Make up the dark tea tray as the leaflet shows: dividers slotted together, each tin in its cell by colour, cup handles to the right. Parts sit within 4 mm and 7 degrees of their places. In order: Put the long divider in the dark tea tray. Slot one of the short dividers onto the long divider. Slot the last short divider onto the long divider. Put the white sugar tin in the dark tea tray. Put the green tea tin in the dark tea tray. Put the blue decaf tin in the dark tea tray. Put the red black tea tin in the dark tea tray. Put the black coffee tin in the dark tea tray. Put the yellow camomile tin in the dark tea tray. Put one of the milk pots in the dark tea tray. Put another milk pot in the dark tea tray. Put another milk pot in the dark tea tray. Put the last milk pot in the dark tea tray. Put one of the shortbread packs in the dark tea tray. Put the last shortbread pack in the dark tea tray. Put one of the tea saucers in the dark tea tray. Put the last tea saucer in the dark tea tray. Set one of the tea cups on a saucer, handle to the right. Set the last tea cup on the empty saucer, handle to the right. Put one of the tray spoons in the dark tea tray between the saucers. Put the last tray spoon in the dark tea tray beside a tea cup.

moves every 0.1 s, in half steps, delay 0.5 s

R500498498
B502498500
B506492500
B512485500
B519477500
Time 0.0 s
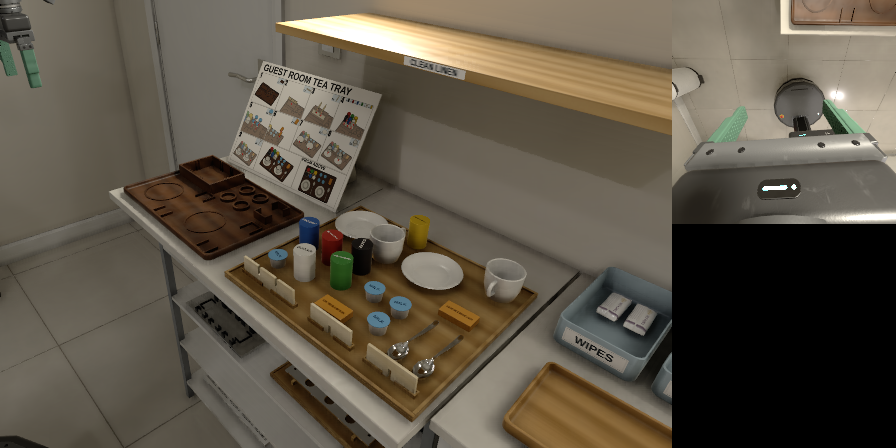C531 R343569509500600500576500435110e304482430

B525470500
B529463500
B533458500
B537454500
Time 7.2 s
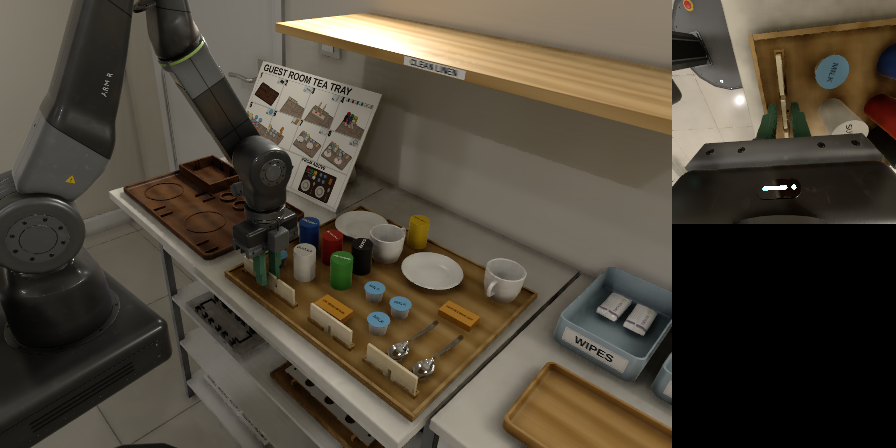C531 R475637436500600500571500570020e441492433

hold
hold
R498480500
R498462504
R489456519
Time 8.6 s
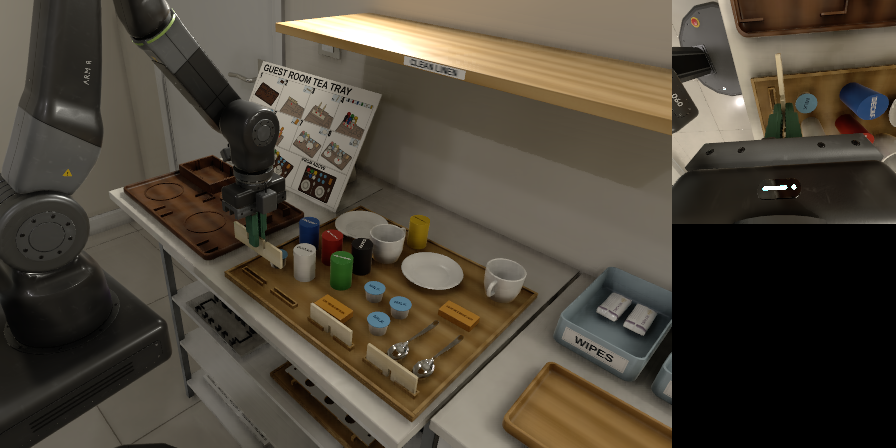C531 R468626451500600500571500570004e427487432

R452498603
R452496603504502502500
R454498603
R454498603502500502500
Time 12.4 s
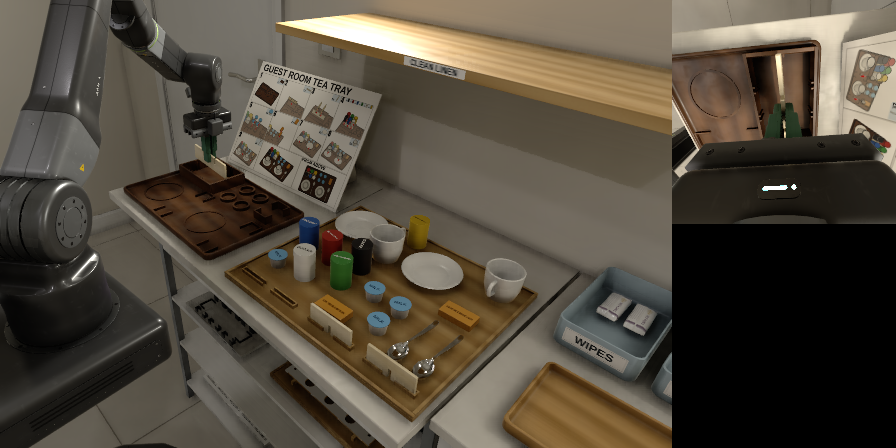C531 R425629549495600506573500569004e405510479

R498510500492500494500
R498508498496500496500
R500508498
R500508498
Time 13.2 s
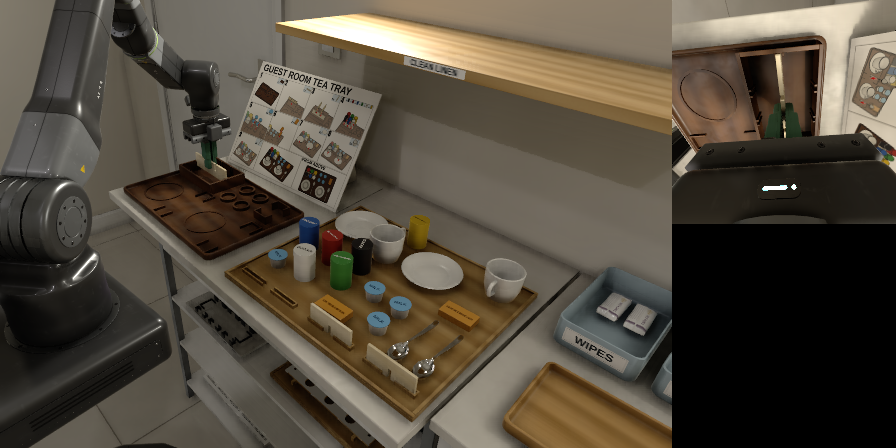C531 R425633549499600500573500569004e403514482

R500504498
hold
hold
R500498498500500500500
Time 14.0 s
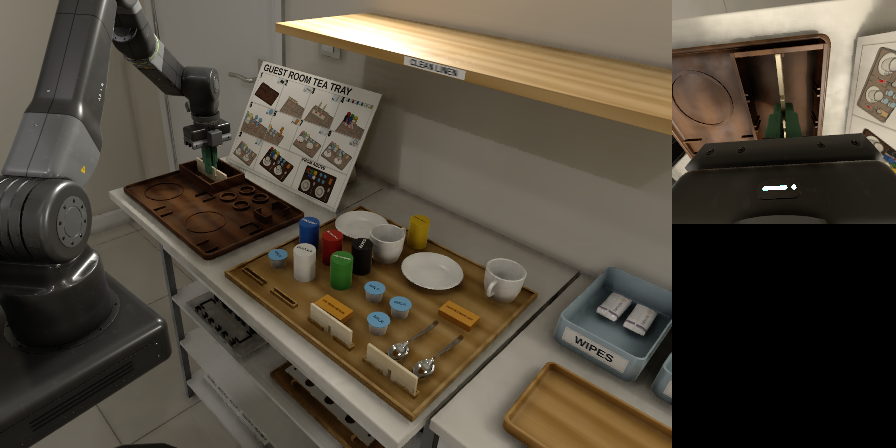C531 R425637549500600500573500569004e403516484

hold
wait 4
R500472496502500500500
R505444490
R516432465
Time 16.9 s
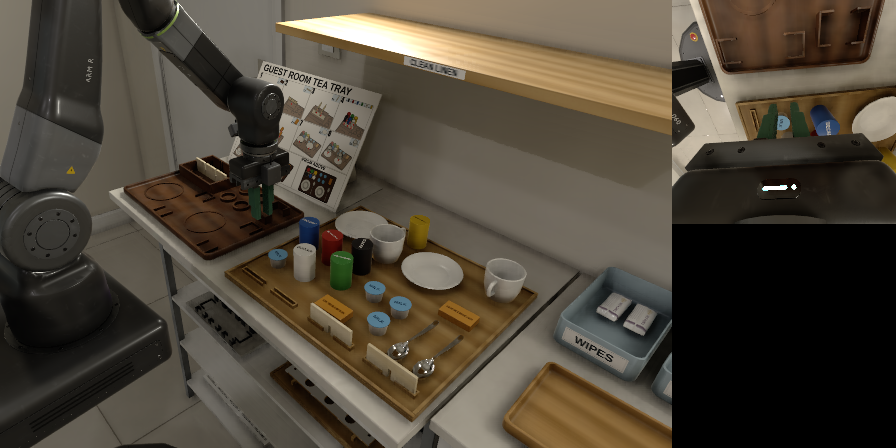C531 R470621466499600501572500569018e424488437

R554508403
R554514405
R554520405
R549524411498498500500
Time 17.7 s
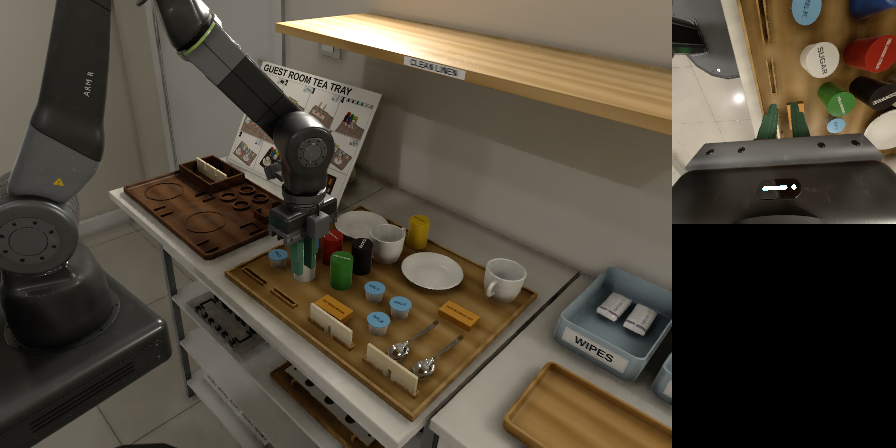C531 R493623424500600501571499570018e439489421

hold
hold
hold
R498500502
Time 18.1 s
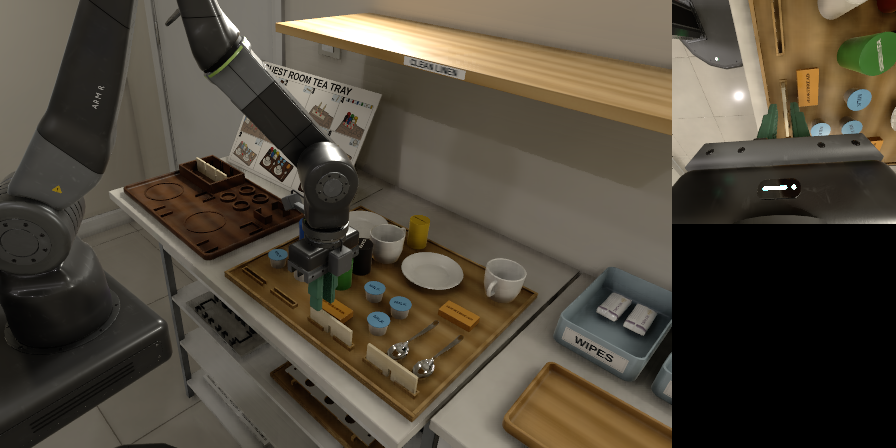C531 R501629410499600501571500571018e449493415

R498500504
hold
R498498502
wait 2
R496514502
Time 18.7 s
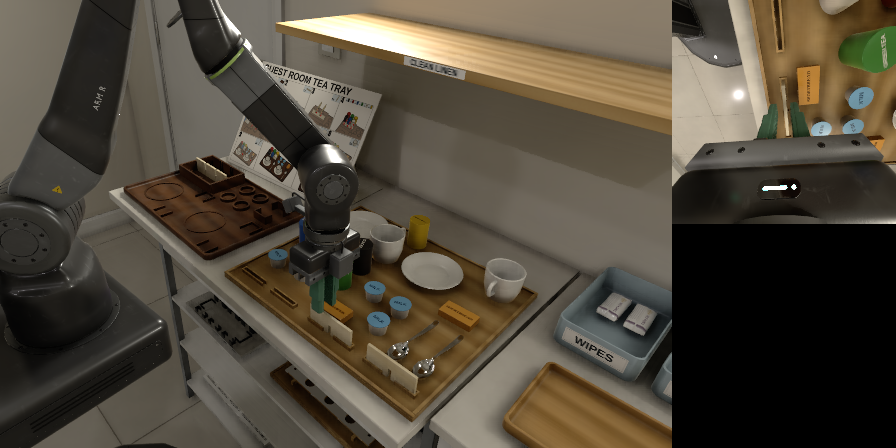C531 R501629410500600500571500571018e450493415

R496530502
R496536502
R498530502
R498516500
R498504500
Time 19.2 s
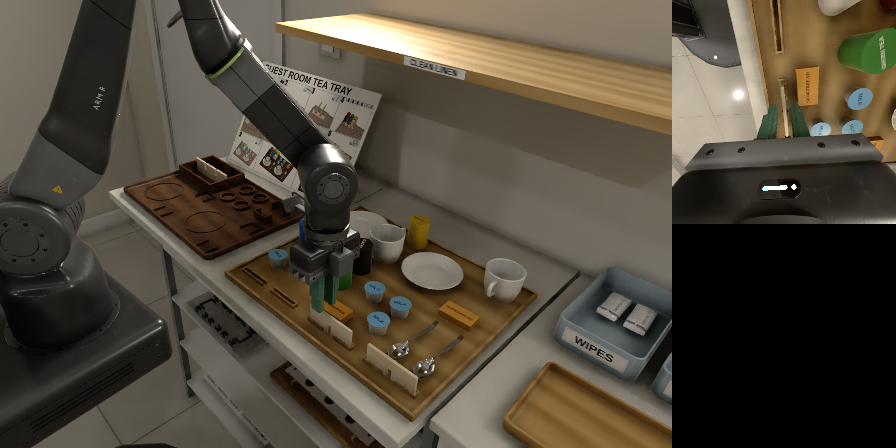C531 R501629410500600500571500571018e450493415

hold
R498498500500500500482
hold
hold
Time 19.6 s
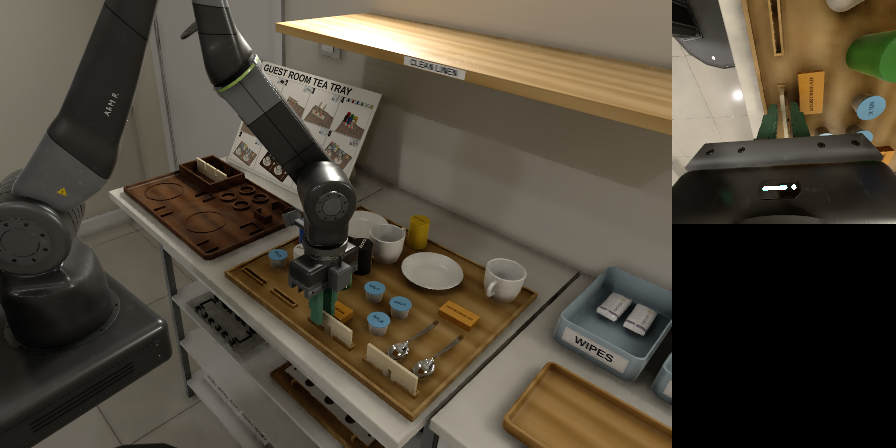C531 R501637410500600500571500571018e455497417

hold
hold
hold
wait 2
R498480500
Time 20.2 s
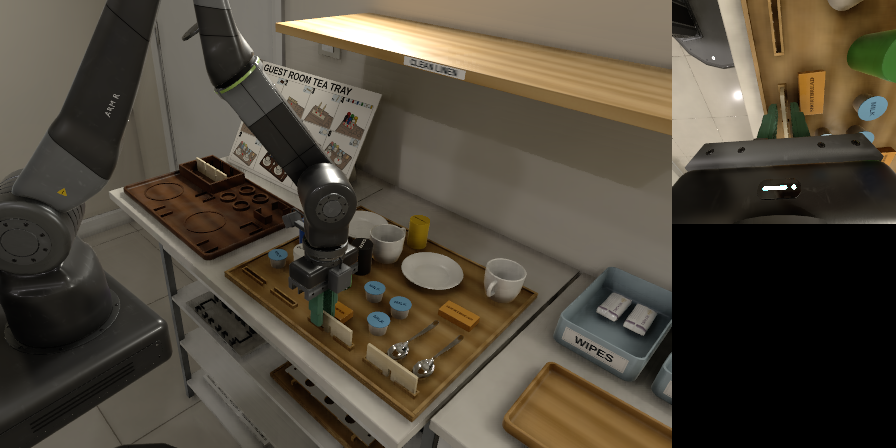C531 R501637410500600500571500571018e456497417

R496460502
R491448512500508500500
R484442527500516500500
R471442554500522498500
R455448578502526498500
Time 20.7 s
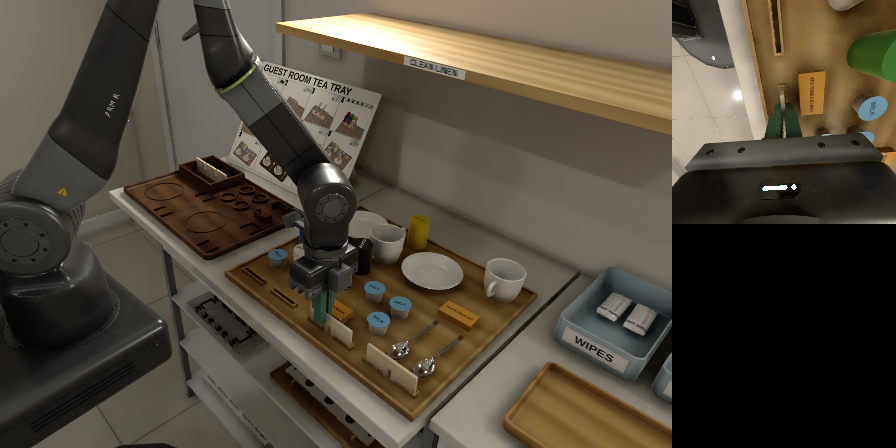C531 R501637410500600500571500571004e456497417

R449458591502528500500
R448466595502528500500
R446480597502528500500
R444492599504530500500
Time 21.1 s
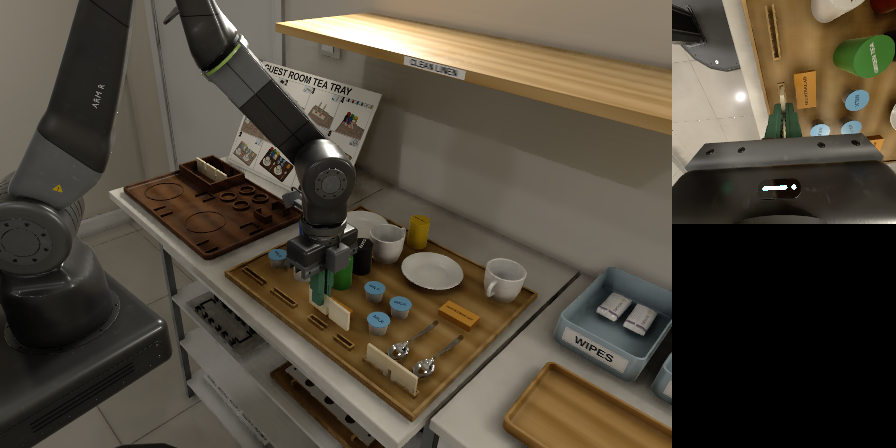C531 R500627413500600500575500566004e447492416

R446500601504530500500
R446504601504530500500
R446508599502530500500
R446508599502528500500
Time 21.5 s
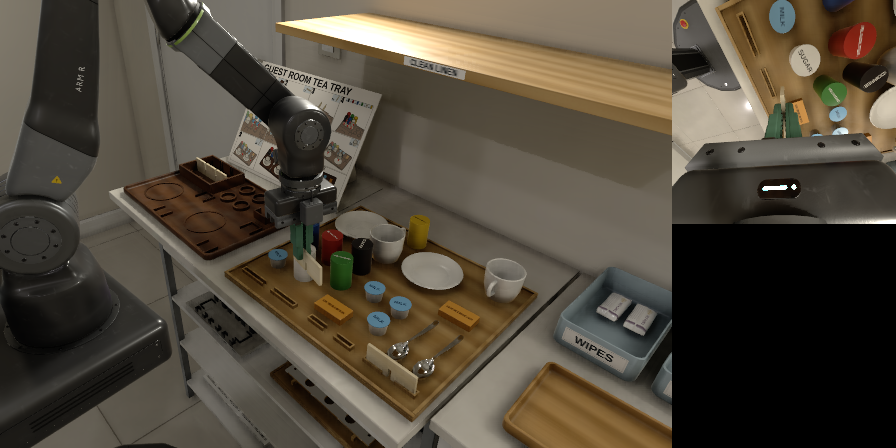C531 R490617432501600500587499550004e432486421

R446506601504528500500
R446506601504530500500
R446506599504530500500
R446506599504530500500
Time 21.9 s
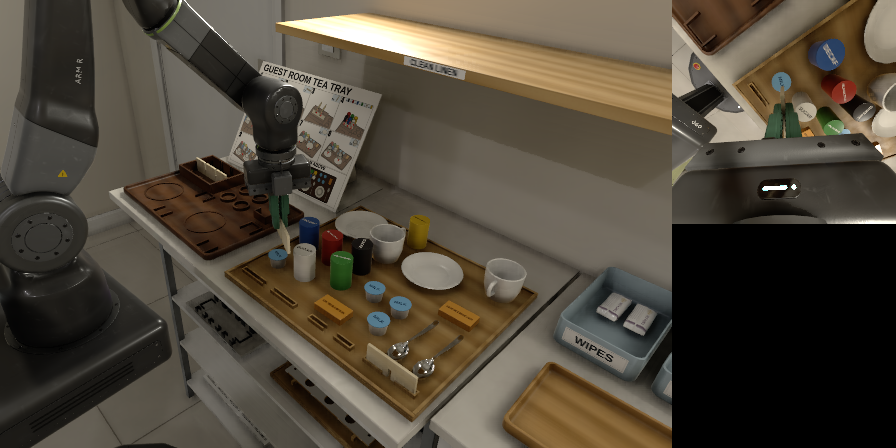C531 R478616454502600501596497529004e425485428

R446506599504530500500
R448506601504530500500
R448508601504530502500
R448508601504528502500
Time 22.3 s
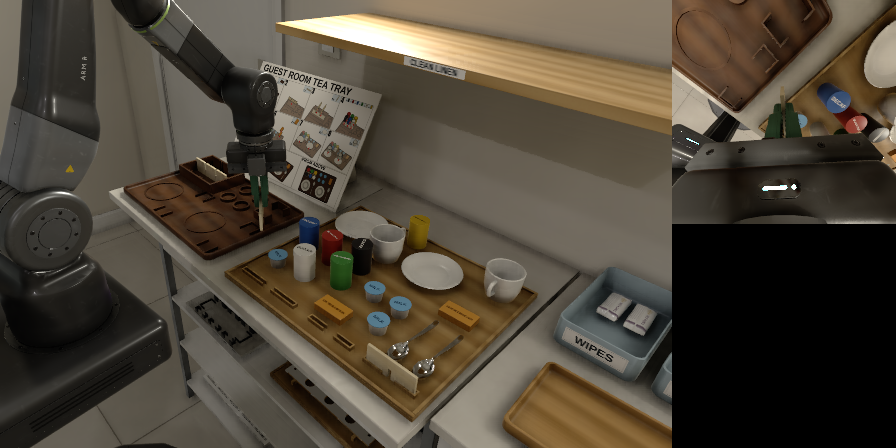C531 R467618475503600502600497507004e420487437

R448506599504528500500
R446506599504530500500
R446506597504530500500
R448506597504528500500
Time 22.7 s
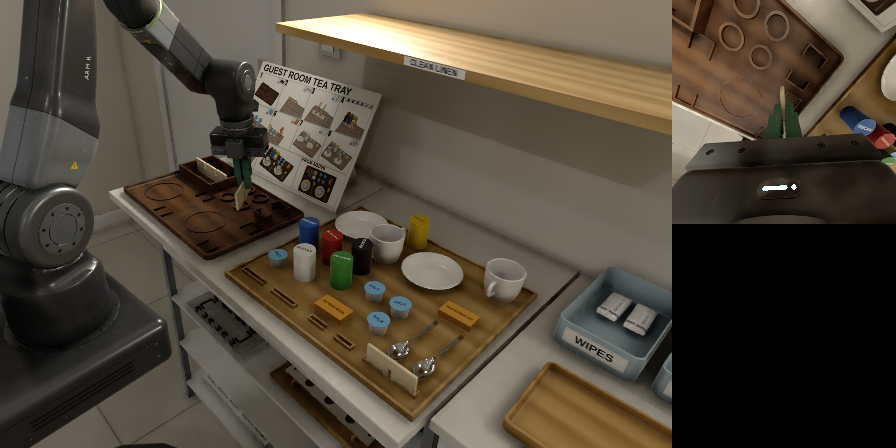C531 R455619497504600503599496484004e415490448

R448504597504528500500
R446506597504530502500
R446508597504530502500
R451510591504528500500
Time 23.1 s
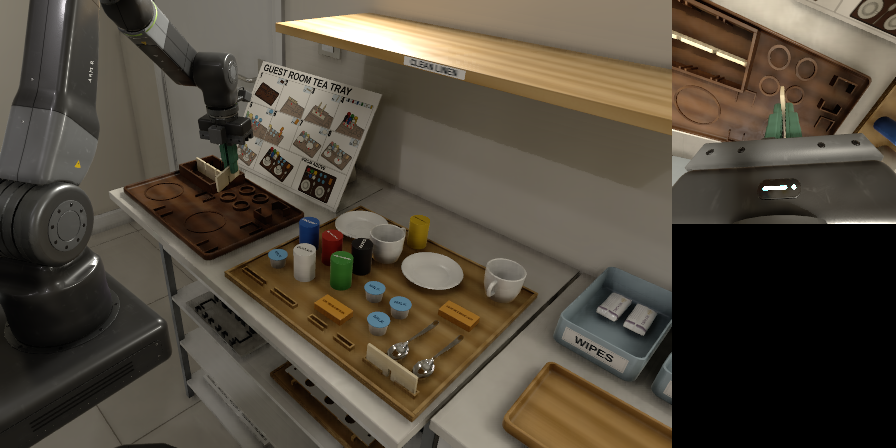C531 R443621519505600504593497463004e410496460

R464512566504526500500
R480512537504520500500
R493508514502510500500
R500502502502504500500
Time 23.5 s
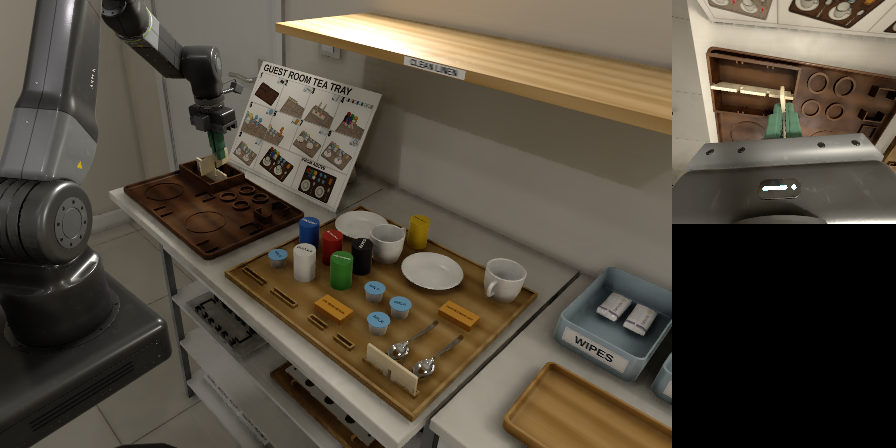C531 R432622541506600505582498443004e405504472

hold
hold
hold
hold
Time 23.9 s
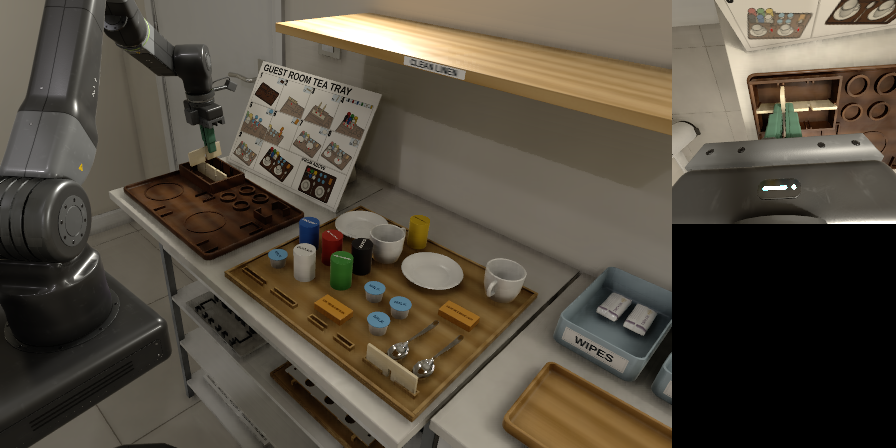C531 R424625557507600505570499428004e401512481

R500498496
R500496494
R502496494
hold
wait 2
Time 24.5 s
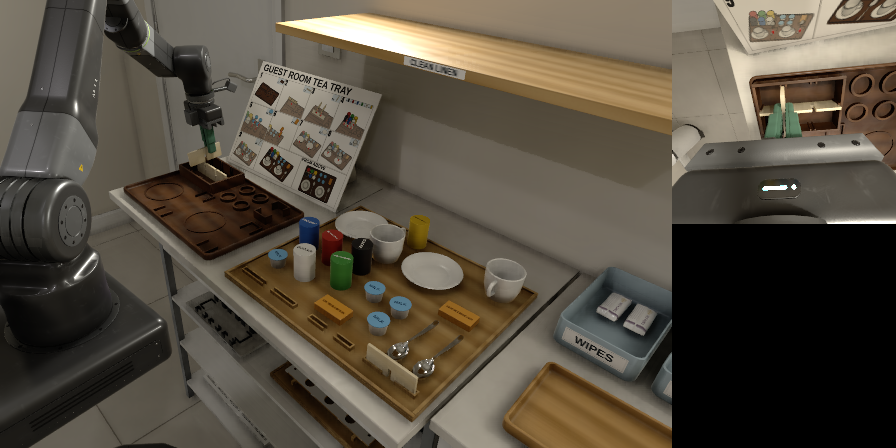C531 R424626557507600506568500427004e400512481

R500500498
R500504498
R500508500500498502500
R500510500
R500510498
R498508496
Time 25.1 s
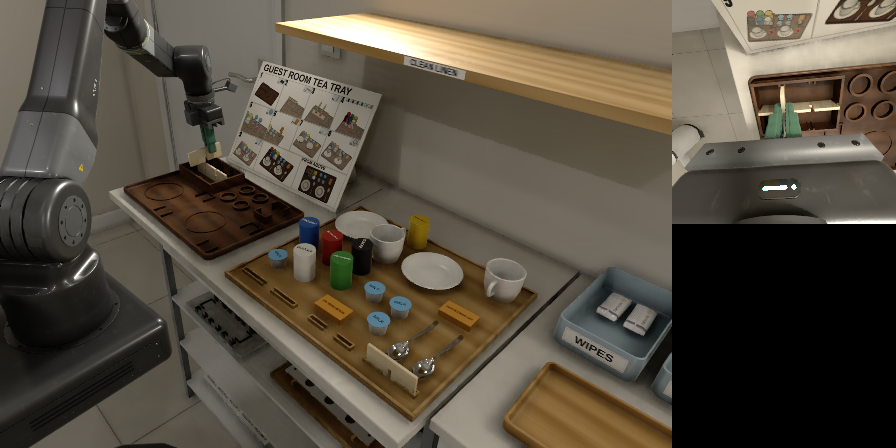C531 R424625557507600506568500427004e401512481

R496508494
R496508494
R498506496
R500506496
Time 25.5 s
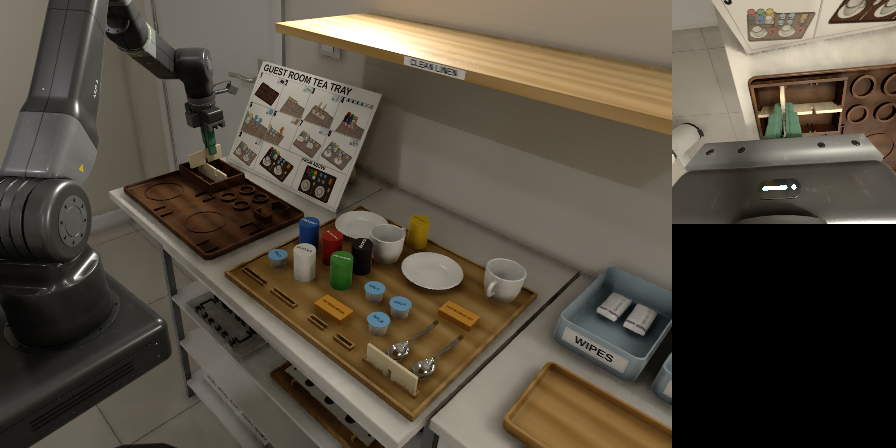C531 R424627557506600506569500428004e401513482

R500508498496500506500
R500508500491500510500
R502508500489500509500
R502506498
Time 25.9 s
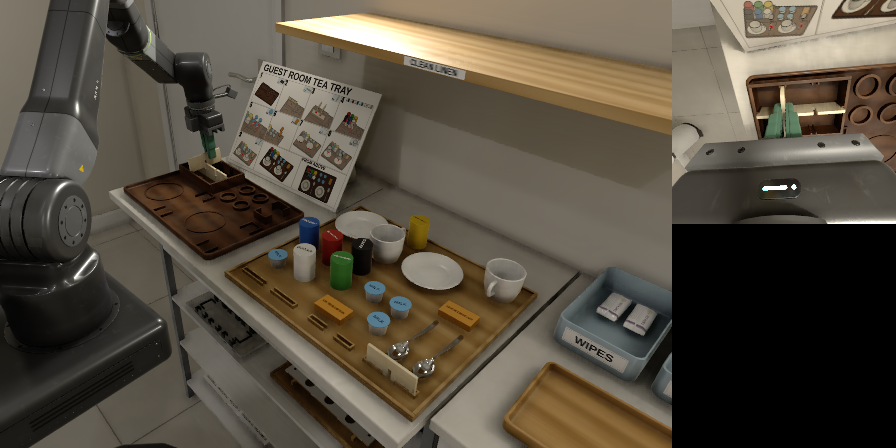C531 R424630557506600506569500428004e401514483

R502508498
R500510496
R500510498
R500510498
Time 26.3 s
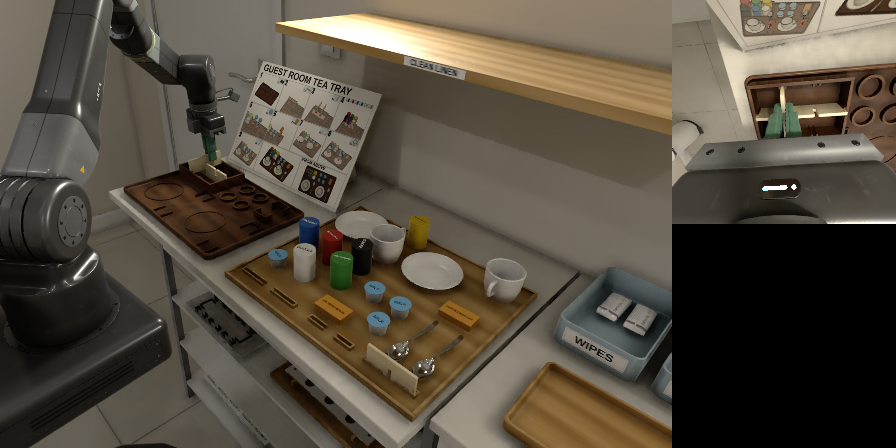C531 R424631557502600503569500428004e402516485

R500510498
R500508496
R500508496
R500506498
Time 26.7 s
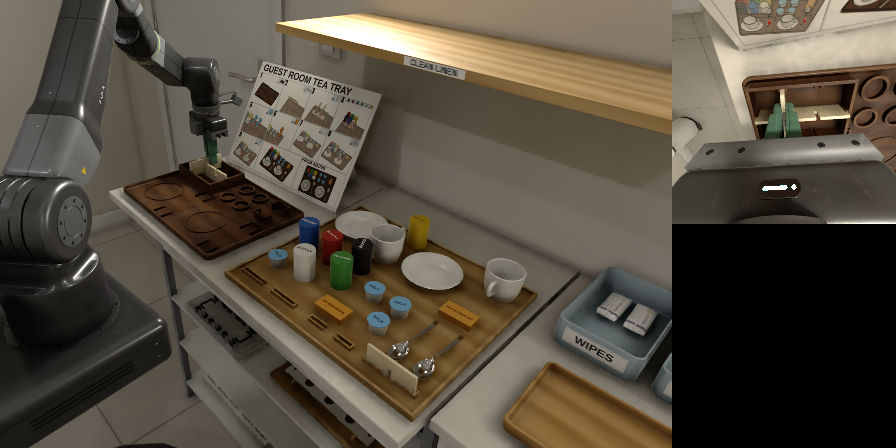C531 R424634557500600500569500428004e403518487

hold
hold
R500502498500500502511
hold
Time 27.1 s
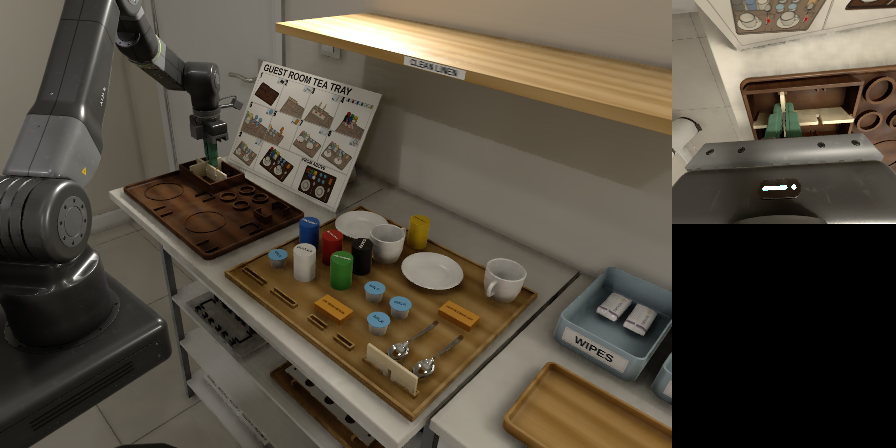C531 R424636557500600500569500428004e403519487

hold
hold
hold
hold
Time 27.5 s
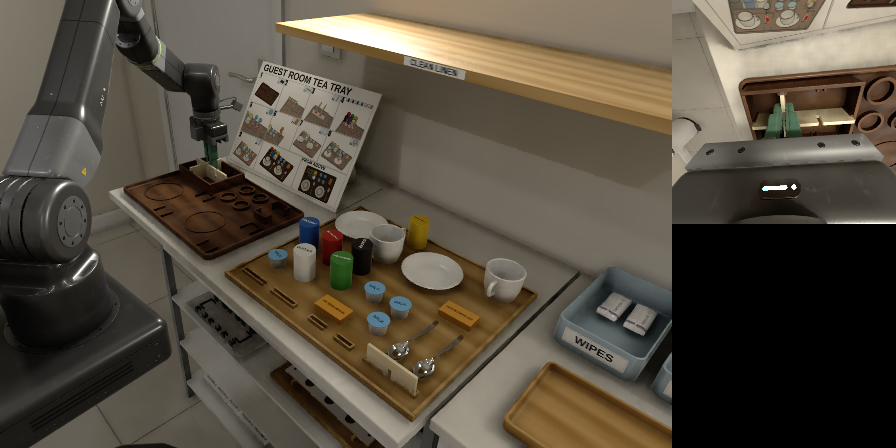C531 R424637557500600500569500428004e403520488

hold
hold
R500492498
R500470498
